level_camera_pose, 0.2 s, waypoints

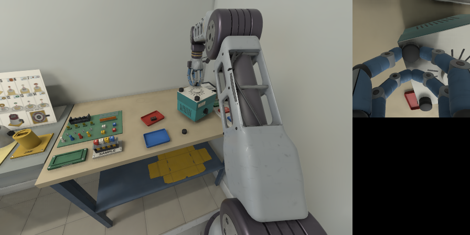R 111 334 756, 0 100 0, 44 0 -90, 21, tips 18 -19 146, 18 18 146, -18 6 142, -18 -5 142. Base. Head -19 39. Camera 503, 0 63 78, 100 0 0
R528583439500600500544500410021t500500500i500500500m500500500r500500500 B500500500 E500500

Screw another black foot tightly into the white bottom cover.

R528584440500600500526500403007t500518492i500474489m500489494r500512494
